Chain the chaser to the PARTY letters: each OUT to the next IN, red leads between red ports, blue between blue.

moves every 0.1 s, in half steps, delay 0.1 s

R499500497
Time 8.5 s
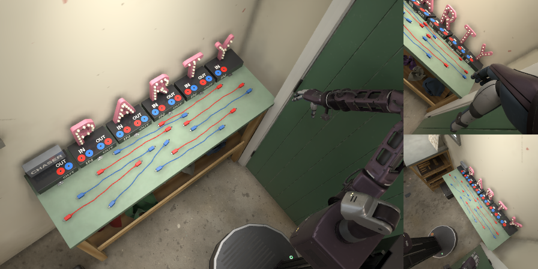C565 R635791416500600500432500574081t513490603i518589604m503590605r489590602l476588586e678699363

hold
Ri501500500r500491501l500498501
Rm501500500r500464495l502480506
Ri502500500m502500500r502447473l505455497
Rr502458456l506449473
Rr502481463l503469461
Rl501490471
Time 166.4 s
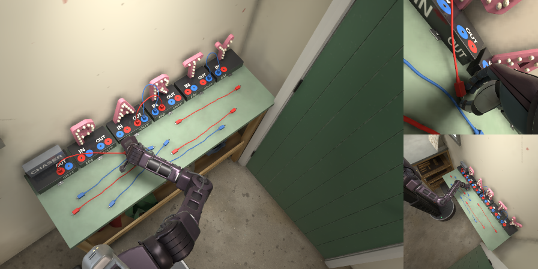C565 R465855390517598513439500579021t513523604i520556605m505556605r492534556l482533550e532811336

R489448494503522505500
R482442490502534507500
R478458489502536507500e474492517
R477470488503534505500e489444553
R480480491503530503500e500394584
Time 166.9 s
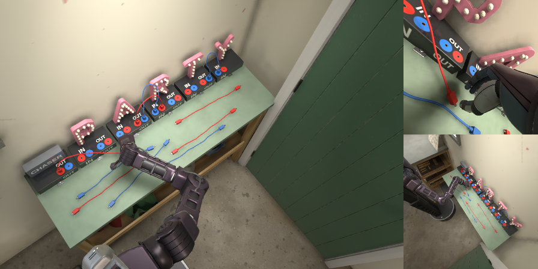C565 R461845388514598511459496591021t513523604i520556605m505556605r492534556l482533550e528808340

R490486492503530503500e492372588
R494500492503530505500e478386568
R495514490503530505500e463410549
R496536492501520503500e464456526
R499552497e477494507
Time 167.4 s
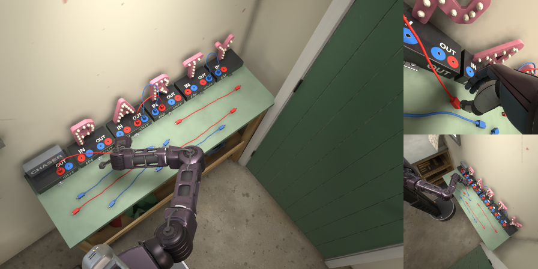C565 R458846387514598511482492598021t513523604i520556605m505556605r492534556l482533550e522785355

R500554500
R500540500
R499522497
R499508497500500500500
hold
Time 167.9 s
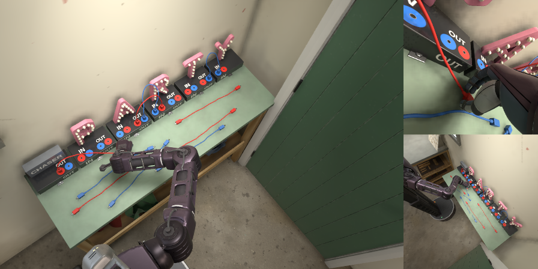C565 R459855387514599510482493598021t513523604i520556605m505556605r492534556l482533550e520788354

hold
R499482497
R499464497
R499444497e511468510
R499438496e508458513
R501454498e507464511
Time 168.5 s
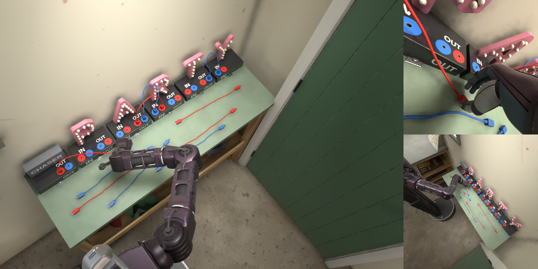C565 R458848387514599510482493598021t513523604i520556605m505556605r492534556l482533550e521782356

hold
hold
hold
hold
R500518494499496504500
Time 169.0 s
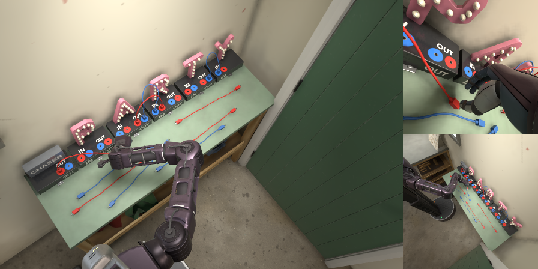C565 R459844387514599510482493598021t513523604i520556605m505556605r492534556l482533550e522780357

R501538492498492506500
R502546494
R501540498499496502500
R498532499
R498524499
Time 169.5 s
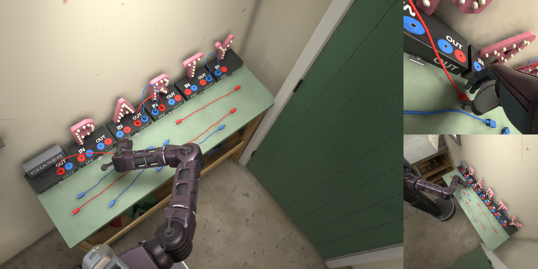C565 R459853387511599509478494597021t513523604i520556605m505556605r492534556l482533550e522785355

R499512497
R501504498
hold
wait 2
Rt500505500i500496500m500495500
hold
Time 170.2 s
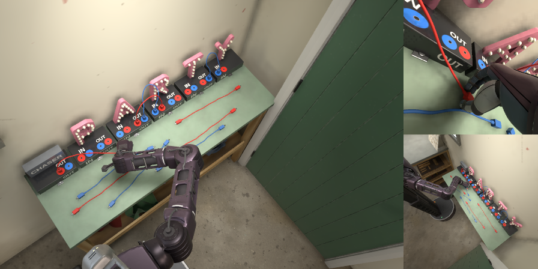C565 R459855387511599509478493597021t513523604i520556605m505556605r492534556l482533550e522786355

Rt500505500i500496500m500494500
Rt500505500i500496500m500494500
Rt499500500m500499500
Rt500499500i500496500m500500499
Ri500496500
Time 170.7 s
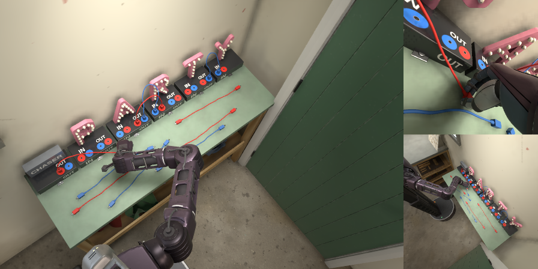C565 R459855387511599509478493597011t513526605i520550605m506551606r492534556l482533550e522786355

Ri500496500
Ri500495500
Ri500495500
Rt500506498i499498499m500498499
Rt501512497i499497498m500496499r500500498l500501499
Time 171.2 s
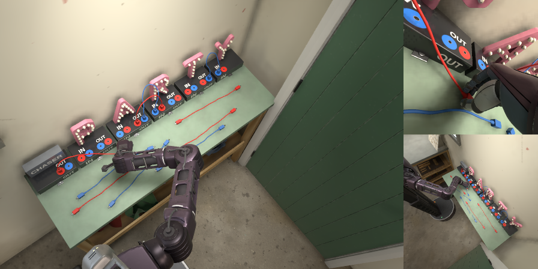C565 R459855387511599509478493597011t513525605i521545606m506551605r492534556l482533550e522786355

Rt501514496i498496498m499495498l501500498
Rt502514496i498494498m499494498r500500497l501500498
Ri498493497l501500498
Rm500494497r500500498l500500498
Rr500500498l500500498
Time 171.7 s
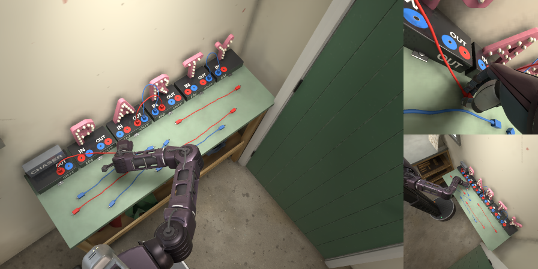C565 R459855387511599509478493597008t513528604i519546605m505550605r492534552l483533547e522786355

hold
R501496498501500503500m500495498r499500498l500500498
R497480495502502507500
R493464489502506513500r500500498l500501498
R487456481503510522500
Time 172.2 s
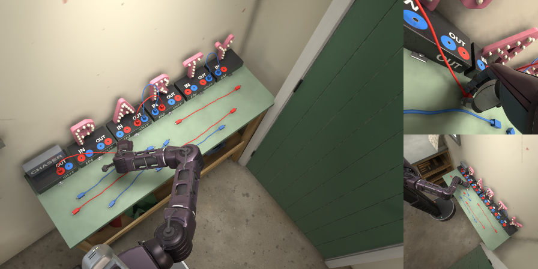C565 R458853387508599510479492597008t513528605i519546605m505550605r492534550l482533545e523785355

R485458474506514532500
R483468469508516539500t501513496r500501499l500501499e523500495
R481476468510514539500
R480482470512514540500
R479484468512512540500
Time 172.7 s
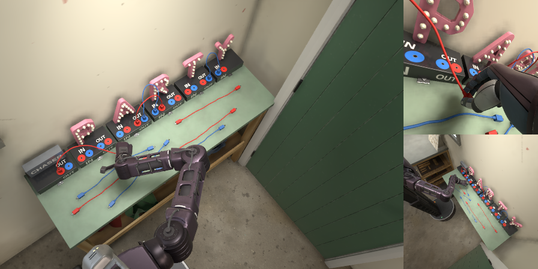C565 R454845381482597516494482598008t513528605i519546605m505550605r492534548l482535543e528786353

R479488468515512539500r499501499
R479490468517512537500
R475492467517512537500e502554473
R471492465517510539500e509588446
R473494466517512537500t501514495r500501500e510606425
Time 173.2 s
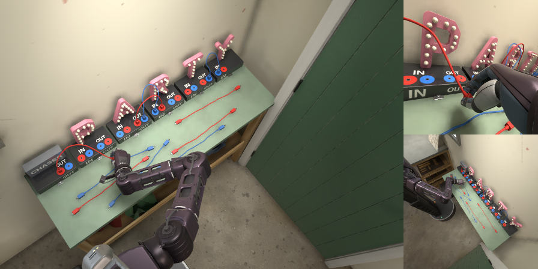C565 R447841374454583531511471595008t513528605i519546605m505550605r491535547l482535543e529798347

R475494467519514538500t501516494i499492497m499494497e502604418
R470492469520518536500t501518494i499491497m499493497e485596417
R465492472518518535500t502519493i498491496m499492496e472586419
R460492474514522534500e456580416
R458492476508526534500t502519493i498491496m500491496e442574414
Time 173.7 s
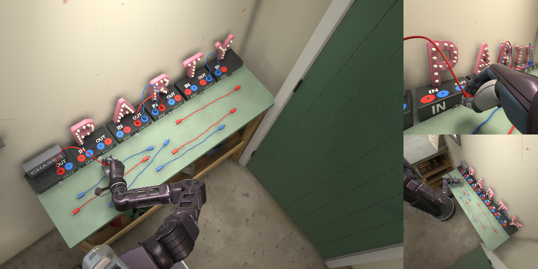C565 R440839367437561549533465587007t513528604i520546605m505550605r491536547l482535543e525820328

R456490481502530532500e427566409
R455492489497532528500e416554411
R453494501495532528500t502517494i498492497m500493497e405540418
R450498511495534528500t501515495i498493498m500494498e396526426
R445502526498532525500t501514496e391510441
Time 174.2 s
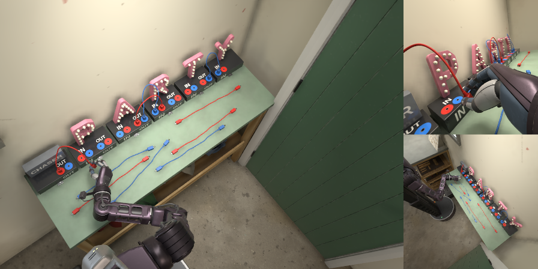C565 R429837366439545565562477575007t513528604i520546605m505550605r491536547l482535543e504832307

R441508538503528522500t502516495i498492497m499493497e389494459
R448510542505520516500t502518493i498491496m499491496e410484487
R458510539507512511500t502520492i498490496
R477504524m500491496
R492502510501502503500t502517494i498491497m500492497
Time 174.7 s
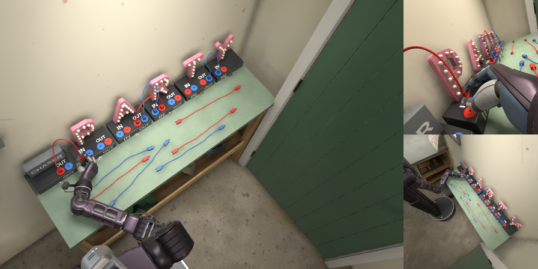C565 R417838375446535577577485562007t513528604i521546605m505550605r491536547l482535543e485829304

Rt501515495i497492497m500493497
Ri497493497
hold
R501500498499500502500m499493497
R500502500495500509500
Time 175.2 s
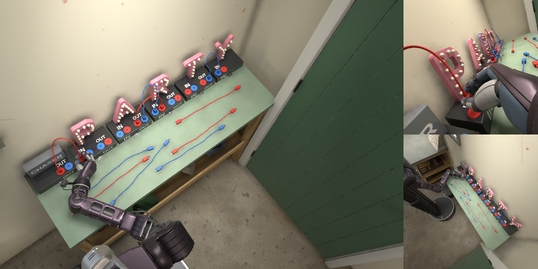C565 R417839376446534577578486561007t512528605i520546605m506550605r491536547l482535543e485829304

R500504500492500512500
R498504499489500515500e505500504
R500506500492500512500
R500506500
R501510498
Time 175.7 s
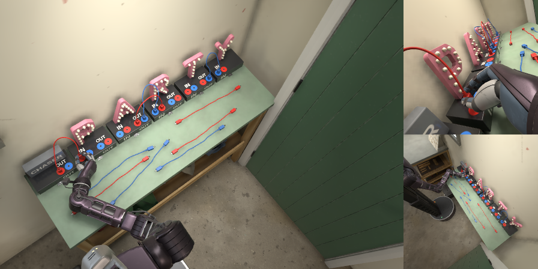C565 R417840376442534575579498562007t512528605i520546605m505550605r491536547l482535543e485830304

R499512497
R499514497500496500500
R499518497498490499500i498492497m499492497
R498524499498484499500t502517494i498491497
R498530499498482499500t502519493i498490496m499490496
